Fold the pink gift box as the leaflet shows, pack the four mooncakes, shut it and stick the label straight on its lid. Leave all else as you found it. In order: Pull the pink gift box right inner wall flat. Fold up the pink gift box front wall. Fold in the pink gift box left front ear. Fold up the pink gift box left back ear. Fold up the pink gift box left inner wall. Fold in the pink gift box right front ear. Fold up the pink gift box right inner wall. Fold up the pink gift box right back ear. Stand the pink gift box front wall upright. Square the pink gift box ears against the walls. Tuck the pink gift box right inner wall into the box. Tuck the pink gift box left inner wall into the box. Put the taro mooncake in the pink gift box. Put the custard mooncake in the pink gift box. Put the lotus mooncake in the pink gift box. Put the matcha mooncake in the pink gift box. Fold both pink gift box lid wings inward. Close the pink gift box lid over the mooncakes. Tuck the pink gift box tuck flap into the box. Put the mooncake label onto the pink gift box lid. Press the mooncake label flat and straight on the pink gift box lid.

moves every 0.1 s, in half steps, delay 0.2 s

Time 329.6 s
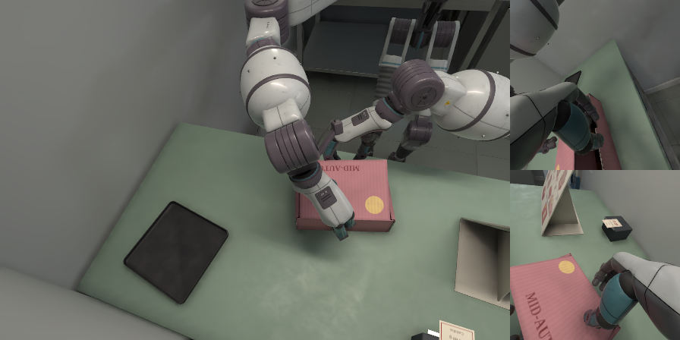C555 R526668332506594534545528415056t521520653i530596654m506596655e495611445 L541670369499598482600501500030t521467653i529417654m505416654e671662376

R497514502496500498500
hold
hold
R499516503t498500500
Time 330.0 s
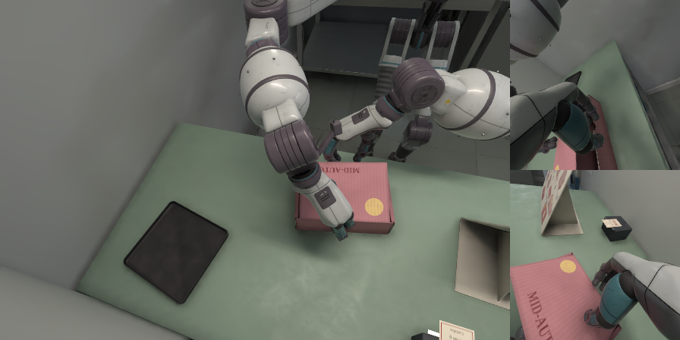C555 R526669332507594533545527415054t521521653i530596654m506596655e495611446 L541669370499598483600501500030t521467653i529417654m505417654e672662376

Lm500499500
L498498497t500499500i500501500m500501500
L502484511t500496500i500505500m500504500
Rt499499500 L506468525502494499500
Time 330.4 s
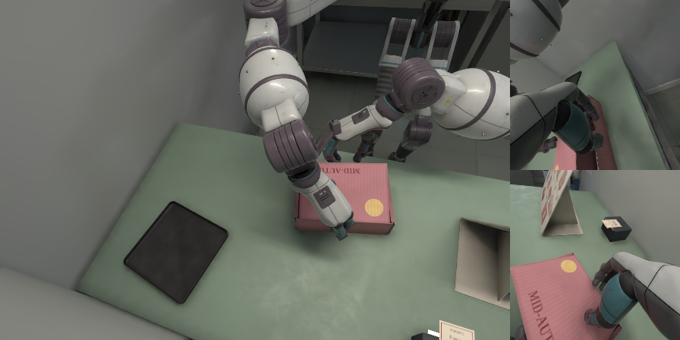C555 R526669332507594533545526415054t521522653i530596654m506596655e495611446 L541669370499598483600501500030t521467653i529417654m506417654e672662376

Ri499501501 L506454513512480493500t500498500i500501500m501500500
L503446489521466485500t501491498i500505498m500503499
L501446467528458481500t500500501i501500500m500501500
L500458458526460482500t500499500i500501500m499500500e468428482
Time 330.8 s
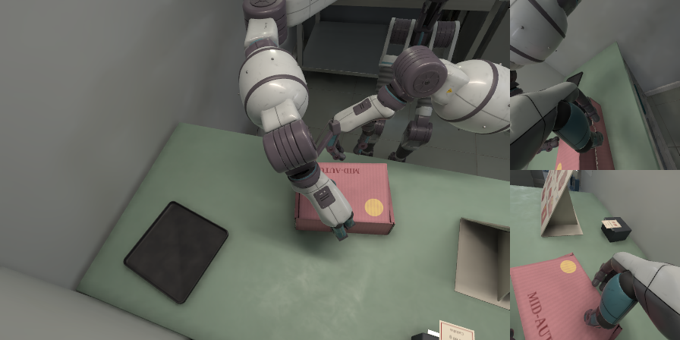C555 R526669332508594532545525415054t521520653i530594654m506596655e494612447 L542664373501599486600500506022t522464653i529421655m506420654e670659375

Ri499502501 L499484449516474488500t500494498i500505499m500502499e495432480
R497512499i499503501 L498508440t500499499i500499500m500499500e506460487
R493500497 L496532439t499503501m500500501
R491486494t501500500 L493536443500500500500i500496501m500500501
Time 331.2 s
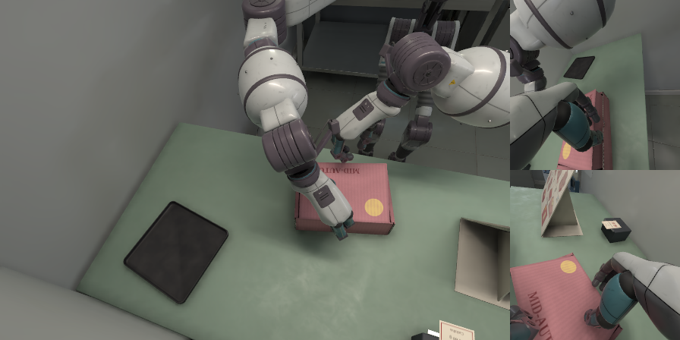C555 R526669332508595531546524414054t521521653i530594655m506596655e494612447 L543655366514599504594485530016t522459652i530424654m505421654e664646372

R490472492i500502500 L495536465t500503501
R492464491498500501500t501502500i501495499m500497500 L499534494
R491464482490504499500t500505500i501492499m500494500 L502536511
R491466470482510497500t500505500m500494500 L503540512i500499501
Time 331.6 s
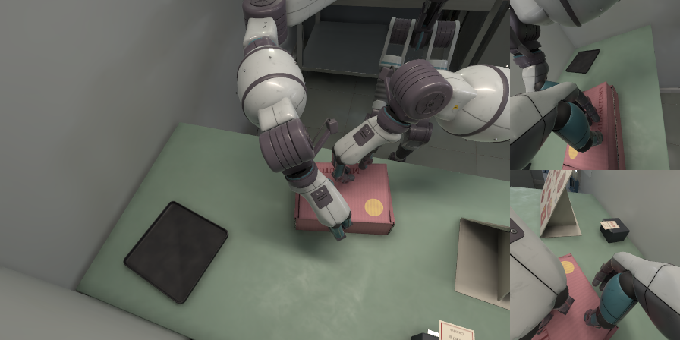C555 R524667331508594532545525415056t521521653i529597656m506596655e495610446 L542662355515599506594484531020t521462653i530422654m506422654e664647372

R488472465479512496500t500505500i500494500m500494500 L501538506
R487474463476512496500t500504500m500495500 L499534503
R486474466476512496500t500504500i500497500 L500522500
R487474468476512496500i500498499m500498499e486500516 L504506502
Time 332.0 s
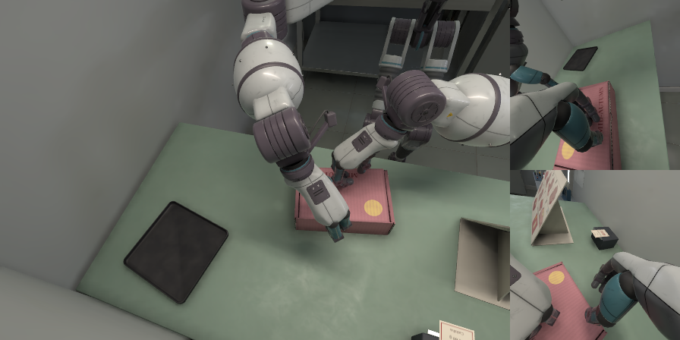C555 R523660326510597523542517411044t521525653i530590655m506590655e494609447 L542668357515599505594484531020t521462653i530422655m506422654e665651373

R488472465476512496500t501507499i500495499m500497499e489498516 L520474509e514488492
R496476463474514495500t500501500i500500501m500501500 L541446517500498500500e529476487
R527486455466518495500i500501501m500501500 L570436525500494500500
R561498451458522493500 L597456536502490499500
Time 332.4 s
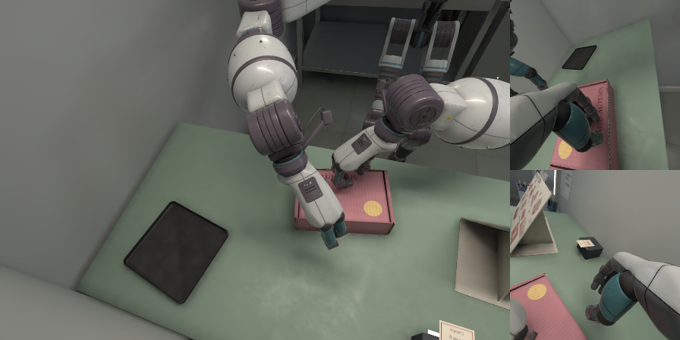C555 R520654317515599504533499406034t522530653i530584654m506585654e492610450 L543670358515599505594484531020t521462653i530422655m506422654e667652373

R581506448455522492500 L607470537502488499500
R584506449455522492500e495514508 L604476535502490499500
R577510453460518492500e502514496 L593480532502490499500
R571512459465514493500e508534490 L584482530501490497500
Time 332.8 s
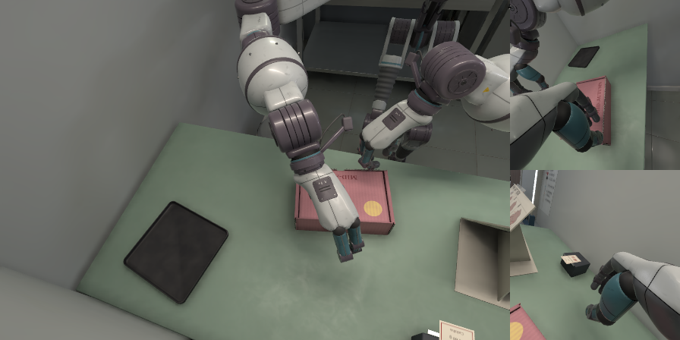C555 R530652306518595476519473406035t521530653i530585655m506586654e489613454 L561659364514599505592485537020t521462653i530422655m506422654e682651371

R570520462472512493500e522580475 L583484529501492497500
R579522456476510496500e536602466 L592478531501490497500
R585528450482510497500e551608457 L589480530503490498500
R591528449482510497500e561602451 L556488519
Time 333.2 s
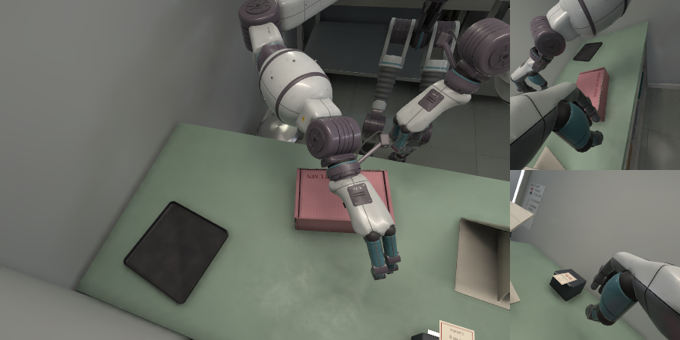C555 R545653296518586452507450413035t521530653i530585655m506586654e492620451 L579656371513599506589486543020t521462653i530422655m506422654e697652371

R591524449482510497500 L520496506
R586524449483510499500
R575522454485508498500
R547514473
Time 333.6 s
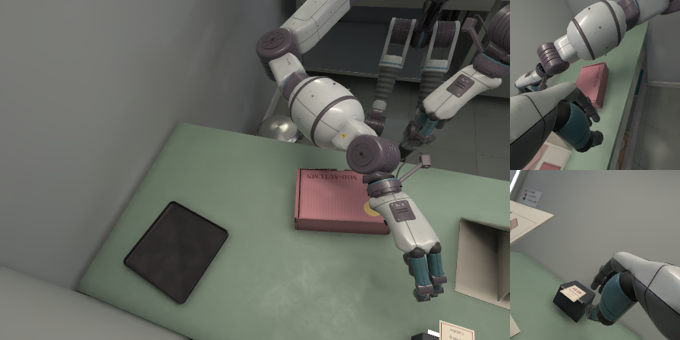C555 R563657285517579441500440420035t521530653i530585655m506586654e503640442 L592653375513599507587485547020t521462653i530422655m506422654e707652372

R518506491
hold
hold
hold
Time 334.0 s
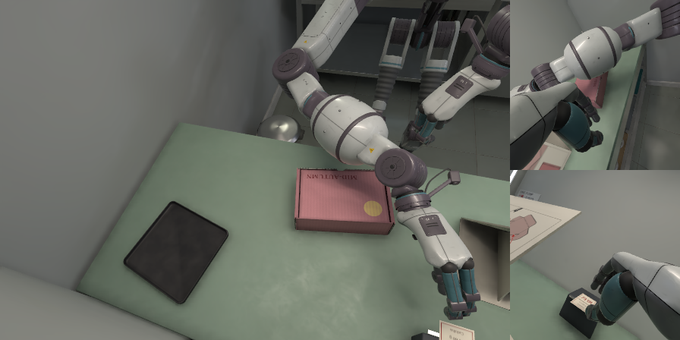C555 R573659279516575435497435424035t521530653i530585655m506586654e513650436 L592653375514599508587484546020t521462653i530422655m506422654e707652372

hold
R502502499
L502500499
hold
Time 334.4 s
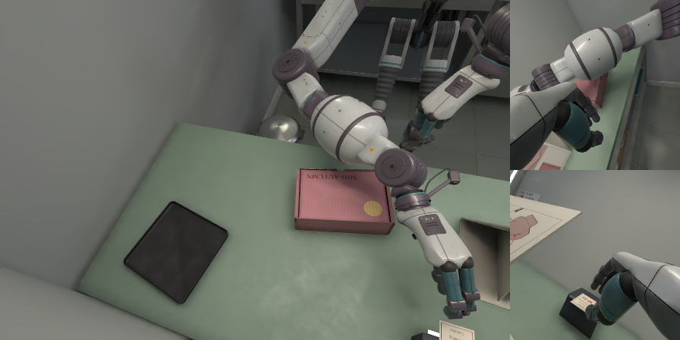C555 R573659279516574435497435424035t521530653i530585655m506586654e513651436 L591653375514599508587484546020t521462653i530422655m506422654e707652372

hold
hold
Re494484499
Re486462497
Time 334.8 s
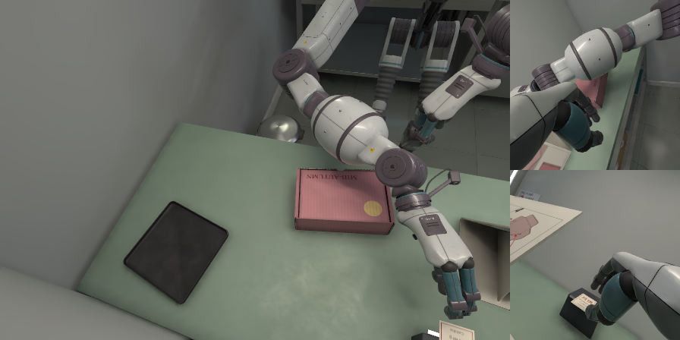C555 R573660279516574435497435424035t521530653i530585655m506586654e513651436 L592653375514599508587484546020t521462653i530422655m506422654e707652372

R499498498e482448494
Re484446493
R500498500500500500500e487446494
Re490450495
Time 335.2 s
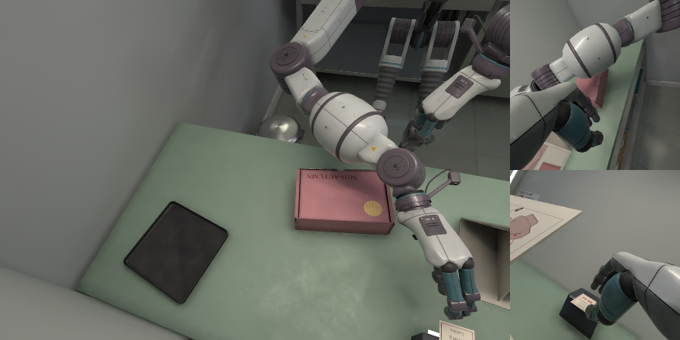C555 R573660279516574435497435424035t521530653i530585655m506586654e511645435 L592653375514599508587484546020t521462653i530422655m506422654e707652372

hold
hold
hold
hold
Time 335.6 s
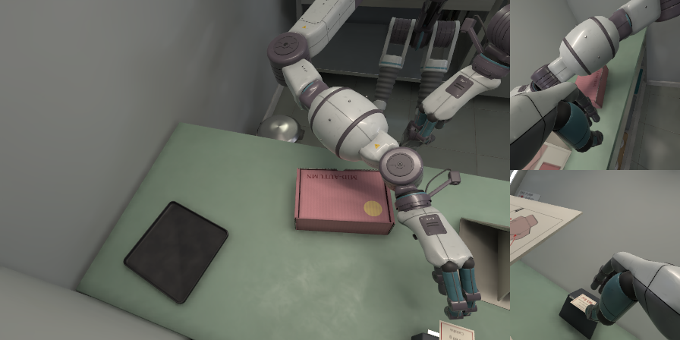C555 R573660279516574435497435424035t521530653i530585655m506586654e509636435 L592653375514599508587484546020t521462653i530422655m506422654e707652372

R502518496
R504538491e511522495
R504550488e516530495
R504546488e517532494
R505540485e521528492
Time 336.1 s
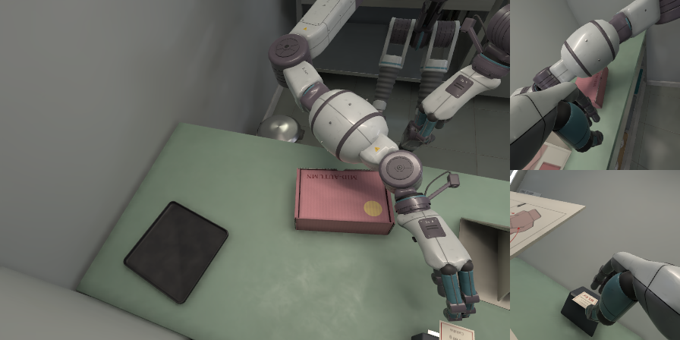C555 R574663278516575435497435424035t521530653i530585655m506586654e510638434 L592653375514599508587484546020t521462653i530422655m506422654e707652372

R506534480e525522487
R508520471e530512479 L500500500
R512510462e534502472
R511502456e538494467
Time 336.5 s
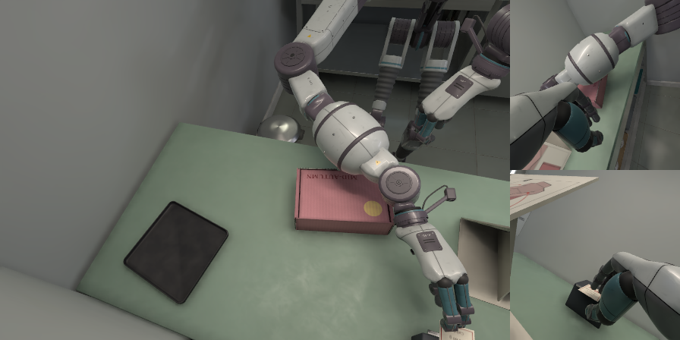C555 R574672274516574435497435424035t521530653i530585655m506586654e514643432 L592653375514599508587484546020t521462653i530422655m506422654e707652372

R512500458e539492469
R507500472e526496482
Re510500494
hold
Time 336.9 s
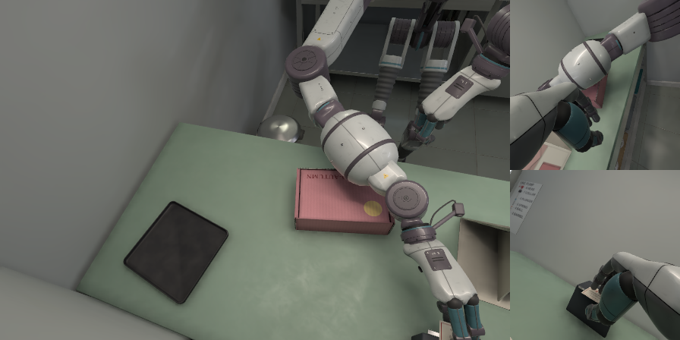C555 R577673266516575435497435424035t521530653i530585655m506586654e522643426 L592653374514599508587484546020t521462653i530422655m506422654e707652372

Rt500503500i500497500m500499501
Rt500506500i500494500m500496501
Rt500506500i500494500m500495500
Rt500505500i500493500m500494500
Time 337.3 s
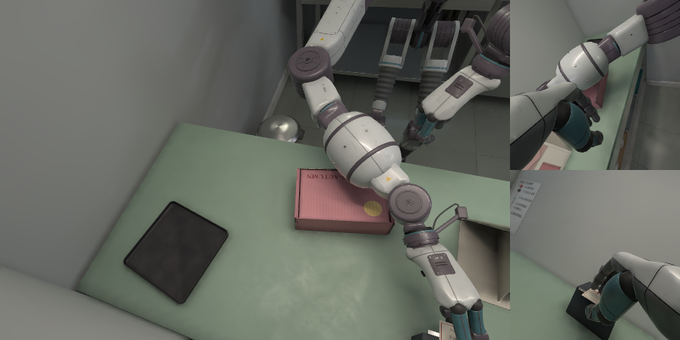C555 R577673265516574435497435424035t521530653i530585655m506586654e523642425 L592653375514599508587484546020t521462653i530422655m506422654e707652372

Rt500505500i500493500m500494500
Rt500505500i500493500m500494500
Rt500505500i500493500m500498500
Rt500505500i500493500m500499499
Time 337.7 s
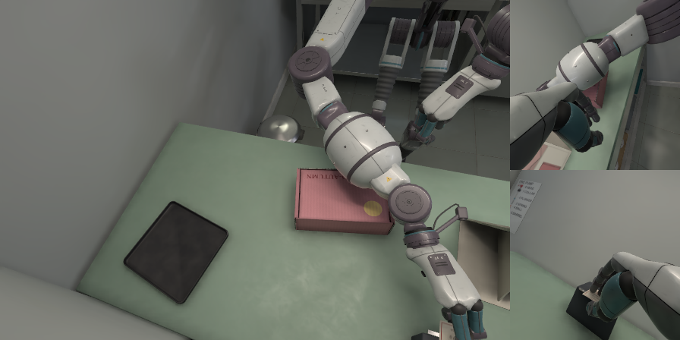C555 R577673265516574435497435424019t522538653i530576655m506579655e523643425 L592653375514599508587484546020t521462653i530422655m506422654e707652372

Rt500505500i500493499
Rt500503500i500498499
Rt500503499i500495498m500498500
R500502500t500505498i500493497m500497499
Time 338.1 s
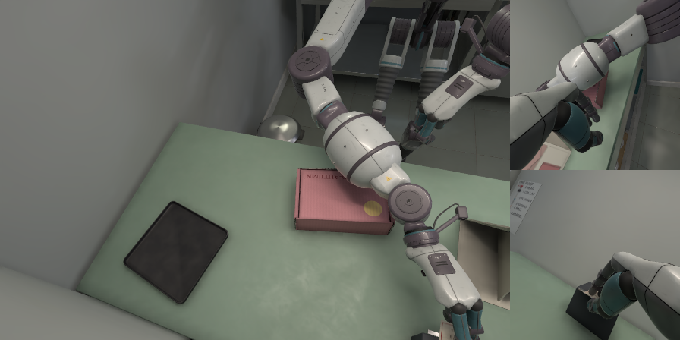C555 R577673265516574435497435424010t522543654i530569656m506577655e523643425 L592653375514599508587484546020t521462653i530422655m506422654e707652372

hold
Ri499493498
Rt500502499i499494498
hold
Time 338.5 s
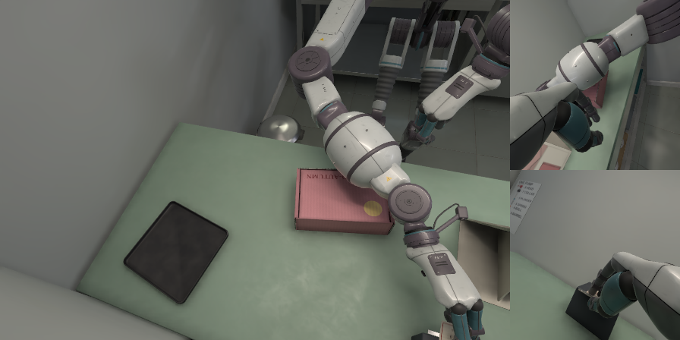C555 R577673265516574435497434425005t522546653i530569655m506575654e523643425 L592653375514599508587484546020t521462653i530422655m506422654e707652372

hold
hold
R500474500
R500446500
R501422502i500495499
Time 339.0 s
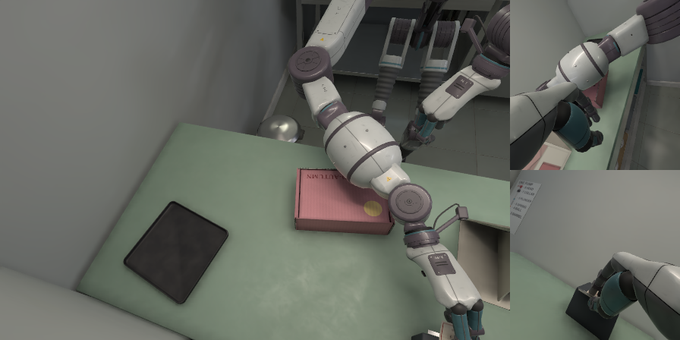C555 R577672265516574435497434425005t522547652i530569655m506574654e523643425 L592653375514599508587484546020t521462653i530422655m506422654e707652372

R499426506t500500501i500499500e482440497
R486434520499500498500t500499500i500501500e466448514
R474448542t500501500i501500500e447464532
R459466567499496494500t500501500i500499500
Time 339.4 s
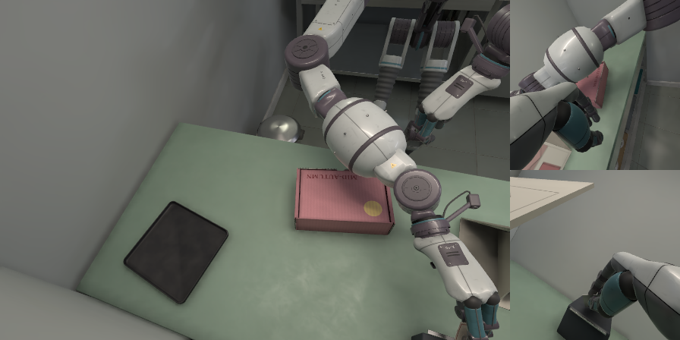C555 R577658265516574435497434425002t522547653i530564654m506574654e521633424 L592653375514599508587484546020t521462653i530422655m506422654e707652372

R450484587498494489500
R447494593497494488500
R451498591495492489500t500502499i500498499m500499500
R453502588495492489500t500503499e432522588
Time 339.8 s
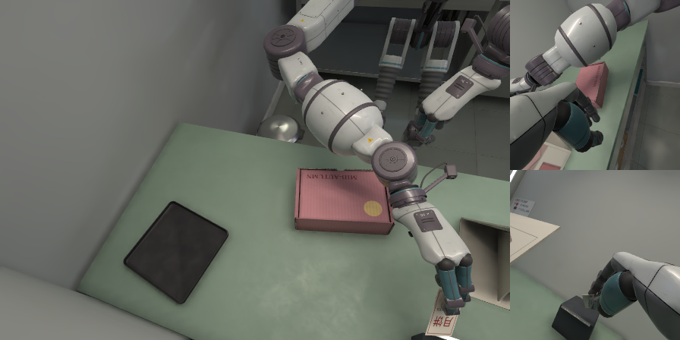C555 R568652280520572434495433426002t522547653i530564654m506574654e507631435 L592653375514599508587484546020t521462653i530422655m506422654e707652372

R452502586497492488500i500498499m500498500e438516587
R453500588497492488500m500499500e442516589
R451504589495492489500e447518593
R451502589495492489500
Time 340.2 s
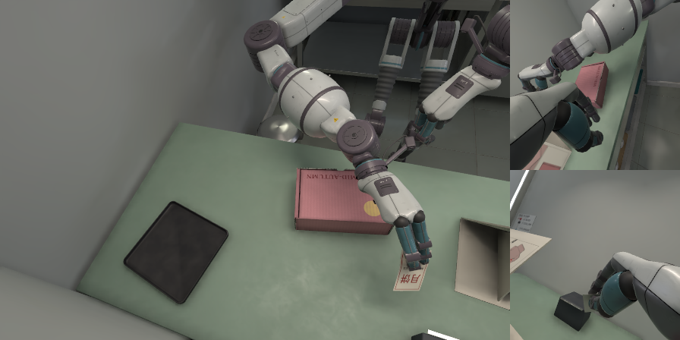C555 R559651298529568433493431427000t522547652i530564654m506573654e493636453 L592653374514599508587484546020t521462653i530422655m506422654e707652372

R453500588495492489500
R453502588497494488500
R453502588497494488500
R450502587495492489500
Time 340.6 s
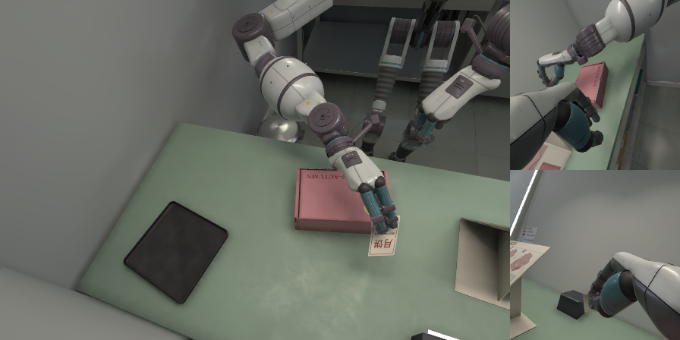C555 R549651317537563432491430430000t522547652i530564654m506573654e483640473 L592653375514599508587484546020t521462653i530422655m506422654e707652372

R451504589494492487500
R451504589494492487500
R453502588495492489500
R452502586495492489500
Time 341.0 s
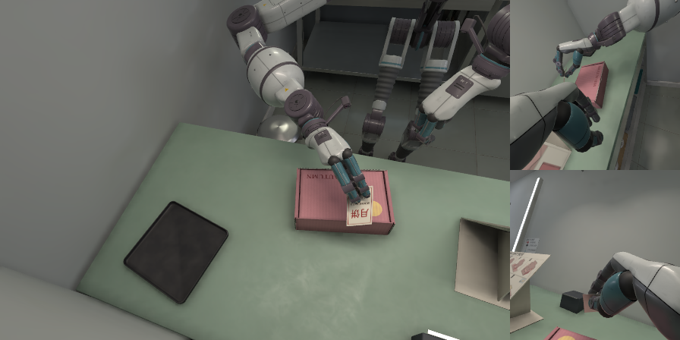C555 R540651335545558432488428431000t522547652i530564654m506573654e477643493 L592653375514599508587484546020t521462653i530422655m506422654e707652372

R454502582497494488500
R471502553498496492500
R488502519
hold
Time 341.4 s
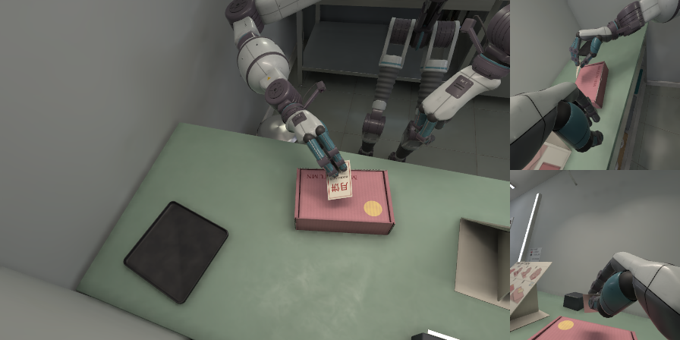C555 R532651351551553432486427433000t522547652i530564654m506573654e474645513 L592653375514599508587484546020t521462653i530422655m506422654e707652372

R501502497
R502502499t500503499
R504516502502508499500
R506532501504518500500
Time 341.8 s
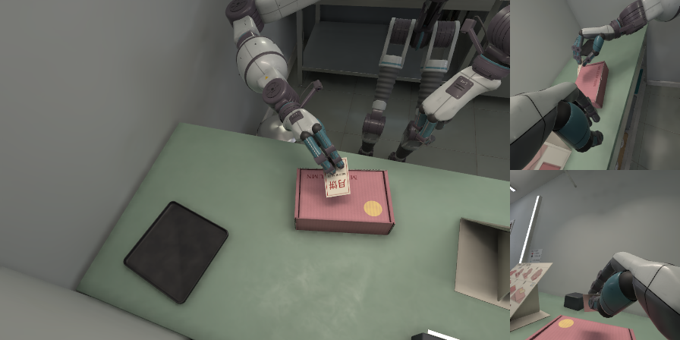C555 R530651353552552432486427433000t522547652i530564654m506573654e474645516 L592653374514599508587484546020t521462653i530422655m506422654e707652372

R507544503506522501500
R506542501504522500500t500502500i500498500
R503538498503516501500t500501500i500499500e521552504
R502532496t500499500i500501500
